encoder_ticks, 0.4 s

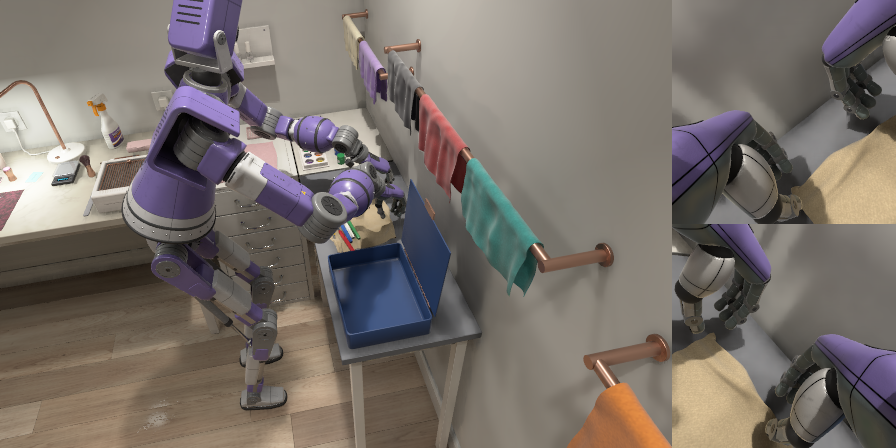R joints 74 21 -83 84 25 -53 54, 529 14 773, 0 0 -100, 93 38 0, 26, tips 15 26 124, 21 67 125, 4 67 125, -13 67 122. L joints 46 30 -42 95 15 -63 39, 528 145 774, 0 0 -100, -100 7 0, 26, tips 15 -26 124, 21 -67 125, 4 -67 125, -13 -68 122. Torso joints 459. Base. Camera 232 -1137 1757, 8 75 -65, 99 -16 -6
2888,2293,1105,3005,2328,1440,2664,26,15,26,124,21,67,125,4,67,125,-13,67,122,2570,2387,1575,3124,2220,1333,2491,26,15,-26,124,21,-67,125,4,-67,125,-13,-68,122,459,0,0,2048

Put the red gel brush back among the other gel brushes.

2882,2387,1104,3194,2308,1345,2726,26,15,26,124,21,67,125,4,67,125,-13,68,122,2519,2418,1570,3285,2197,1246,2522,26,15,-26,124,21,-67,125,4,-67,125,-13,-68,122,459,0,0,2048
